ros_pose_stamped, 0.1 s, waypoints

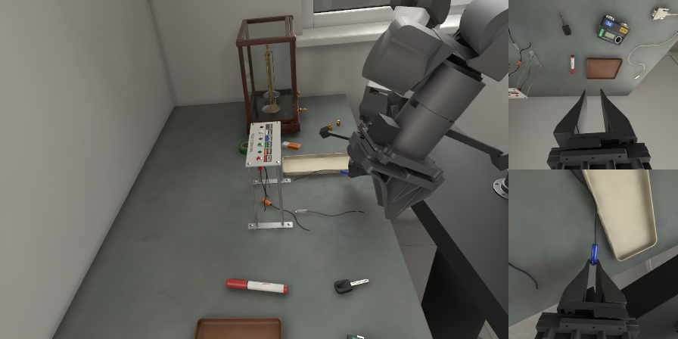R 271 -203 817, 0 -20 -98, -61 -78 16, 12. L 368 230 1090, 50 0 -87, 0 100 -1, 25. Camera 554 592 1445, -1 -81 -58, -99 9 -11
right_pose: {position: {x: 0.2708, y: -0.2033, z: 0.8171}, orientation: {x: 0.942, y: -0.319, z: 0.034, w: 0.095}}
right_gripper: {position: 0.0118}
left_pose: {position: {x: 0.3676, y: 0.2299, z: 1.0899}, orientation: {x: -0.003, y: 0.966, z: -0.003, w: 0.258}}
left_gripper: {position: 0.0249}

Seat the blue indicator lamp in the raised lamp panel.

right_pose: {position: {x: 0.2915, y: -0.1975, z: 0.8814}, orientation: {x: 0.903, y: -0.426, z: 0.046, w: 0.028}}
right_gripper: {position: 0.0101}
left_pose: {position: {x: 0.3674, y: 0.2300, z: 1.0900}, orientation: {x: -0.002, y: 0.966, z: -0.003, w: 0.259}}
